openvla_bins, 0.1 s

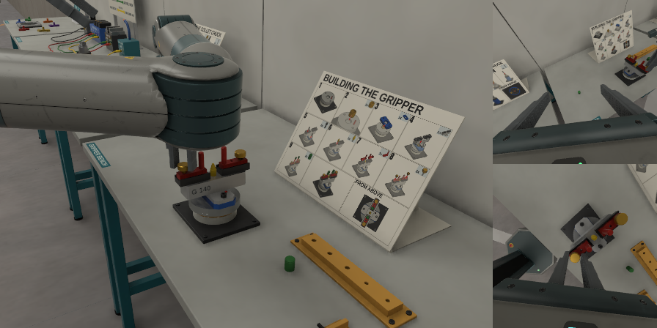R -131 -3 926, 0 90 43, 94 15 -30, 29. L -418 -391 1175, 74 53 42, 15 47 -87, 128. Base. Camera 1353, 0 -90 -43

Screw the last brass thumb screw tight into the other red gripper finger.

128 129 128 128 90 110 58 128 128 128 128 128 128 255 128 128 128
